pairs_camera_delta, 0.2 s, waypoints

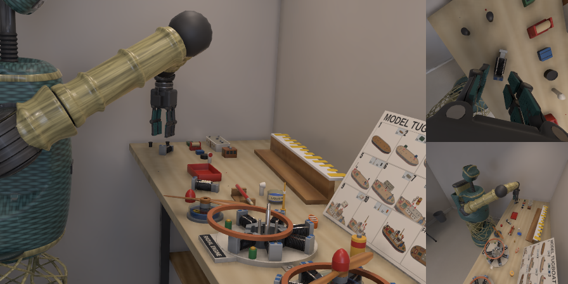R -175 -40 1887, -4 98 22, 89 13 -43, 40. Camera 457, 4 -98 -21

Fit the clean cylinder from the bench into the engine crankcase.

position x=+6 y=+12 z=+8 rotation rx=+0.2 ry=-4.9 rz=-1.1
